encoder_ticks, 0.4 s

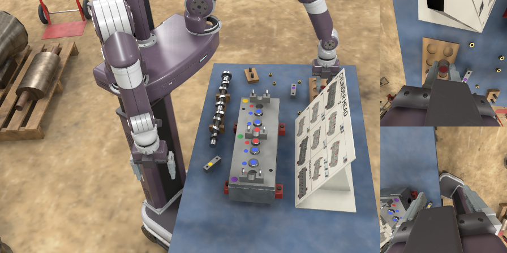R joints 33 18 37 119 1 6 18, 283 -333 231, 1 0 -100, -79 -61 0, 94. L joints 33 65 16 75 -1 23 -93, 435 436 103, 1 1 -100, -86 -50 -1, 28. Torso joints 903. Base. Camera 975 -797 1196, -53 49 -69, 75 65 -12
2426,2254,2465,3402,2059,2114,2257,94,2428,2788,2233,2906,2040,2305,994,28,903,0,0,2048

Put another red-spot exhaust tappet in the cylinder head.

2426,2253,2465,3402,2062,2114,2254,94,2323,2601,2309,3114,2044,2216,1095,17,903,0,0,2048
